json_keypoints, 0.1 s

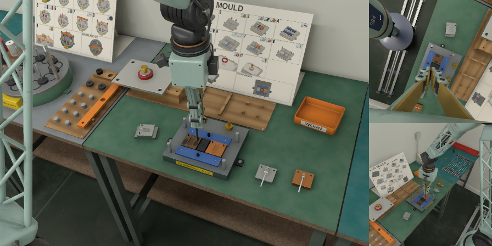R 571 -120 952, 0 0 -100, 97 25 0, 3. Base. Camera -55 -458 1672, 60 36 -72, 44 -90 -9
{"arm": {"points": [570.9, -119.7, 1071.5, 559.2, -122.5, 951.6, 581.9, -116.7, 951.5]}, "base": [0.0, 0.0, 0.000]}

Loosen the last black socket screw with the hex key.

{"arm": {"points": [564.8, -120.0, 1072.4, 554.5, -118.8, 952.5, 574.4, -120.5, 952.4]}, "base": [0.0, -0.2, 0.000]}
